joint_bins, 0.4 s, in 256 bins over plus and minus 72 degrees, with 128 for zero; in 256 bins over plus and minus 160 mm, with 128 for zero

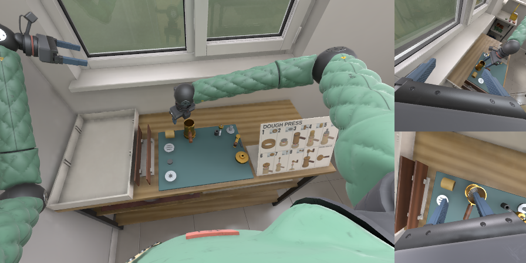R joints 75 40 -102 111 -124 65 58, 720 -86 179, 26 11 -96, 38 -93 0, 60. L joints 39 24 -4 96 -101 93 -43, 868 253 483, 28 -81 -51, -95 -31 -2, 110. Torso joints 920. Camera 138 -19 850, 58 -15 -80, -25 -97 0

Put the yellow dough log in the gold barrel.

130 119 125 116 148 131 97 139 128 128 128 128 128 128 128 255 128
